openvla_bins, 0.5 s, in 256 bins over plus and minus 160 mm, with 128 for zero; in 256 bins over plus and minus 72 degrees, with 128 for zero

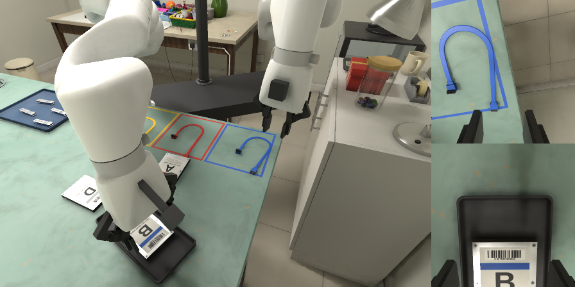R -120 153 459, 15 83 53, -63 49 -60, 79. L 147 -46 598, -7 84 54, 84 35 -43, 38. Camera 462, -1 -77 -64

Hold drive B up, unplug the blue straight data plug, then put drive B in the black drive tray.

122 76 113 128 128 128 255 128 128 128 128 128 128 110
